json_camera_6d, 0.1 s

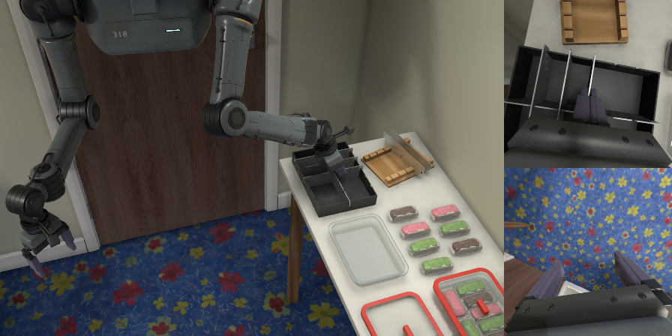R -510 233 1592, 13 75 65, -59 59 -55, 94. L 282 8 1951, 43 55 71, 27 67 -69, 5. Base. Camera 1429, -1 -71 -70
{"right": {"position": [-0.510, 0.233, 1.592], "rotation": [0.794, 0.315, -0.520, -0.593, 0.587, -0.551], "gripper": 0.094}, "left": {"position": [0.282, 0.008, 1.951], "rotation": [0.859, -0.492, -0.142, 0.273, 0.674, -0.686], "gripper": 0.005}, "base": [0.000, 0.000, 0.000]}

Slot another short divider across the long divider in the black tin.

{"right": {"position": [-0.510, 0.233, 1.592], "rotation": [0.794, 0.315, -0.520, -0.593, 0.587, -0.551], "gripper": 0.094}, "left": {"position": [0.282, 0.008, 1.951], "rotation": [0.859, -0.491, -0.142, 0.273, 0.674, -0.686], "gripper": 0.016}, "base": [0.000, 0.000, 0.000]}
